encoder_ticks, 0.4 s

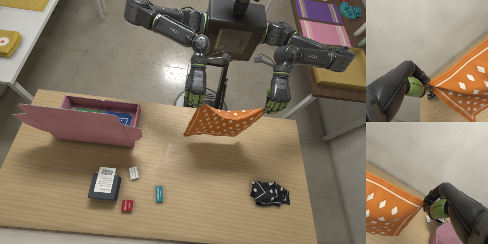R joints 133 48 -111 121 64 -68 82, 509 -162 380, 34 4 -94, 94 -3 34, 0, tips 15 46 122, 21 55 125, 4 54 124, -13 52 121, -28 53 109. L joints 113 44 -85 120 59 -84 72, 505 123 389, 35 1 -93, -93 8 -35, 0, tips 12 -39 125, 20 -49 125, 4 -48 126, -13 -47 122, -28 -49 109. Torso joints 427. Base. Camera 932 -258 1082, -43 6 -90, -8 99 10
3559,2598,786,3426,2779,1273,2986,0,15,46,122,21,55,125,4,54,124,-13,52,121,-28,53,109,3330,2544,1079,3411,2718,1097,2871,0,12,-39,125,20,-49,125,4,-48,126,-13,-47,122,-28,-49,109,427,0,0,2048

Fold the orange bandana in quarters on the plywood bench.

3576,2585,786,3417,2789,1253,2954,0,16,53,119,21,47,122,4,54,123,-13,52,121,-28,54,109,3327,2536,1079,3408,2716,1069,2916,0,16,-58,118,19,-39,121,5,-43,124,-13,-47,122,-28,-50,109,427,0,0,2048
